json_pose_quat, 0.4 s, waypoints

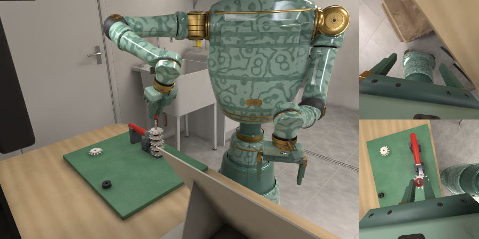R 315 -348 188, -23 -36 -90, -83 56 -1, 21. L 403 81 30, 0 0 -100, 0 -100 0, 110. Camera 1134 -51 538, -89 -22 -40, -23 97 -4
{"right": {"position": [0.315, -0.348, 0.188], "rotation": [0.192, 0.457, -0.862, 0.107], "gripper": 0.021}, "left": {"position": [0.403, 0.081, 0.030], "rotation": [0.000, -1.000, 0.000, 0.001], "gripper": 0.110}}

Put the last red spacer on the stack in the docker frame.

{"right": {"position": [0.316, -0.347, 0.181], "gripper": 0.017}}
